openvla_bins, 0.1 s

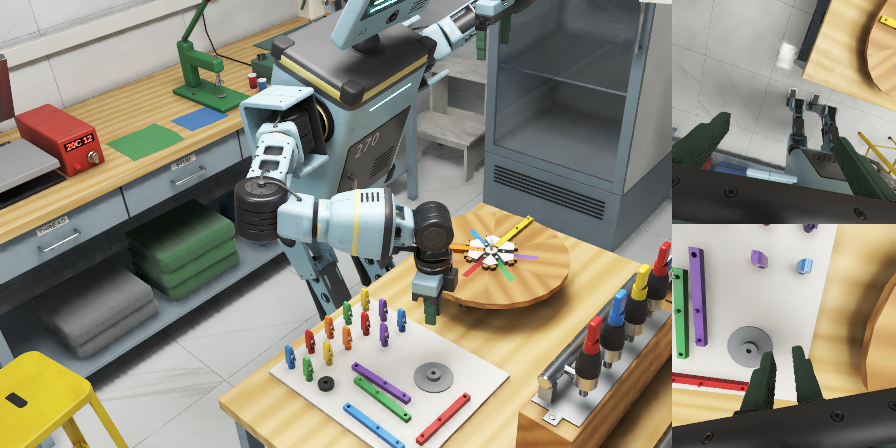R 188 175 1349, 8 82 57, 39 -55 74, 19. L 384 -433 1692, 8 83 56, -61 48 -62, 110. Base. Camera 1023, -8 -82 -56

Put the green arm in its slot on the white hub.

115 141 116 130 143 139 43 128 128 128 128 128 128 255 128 128 128
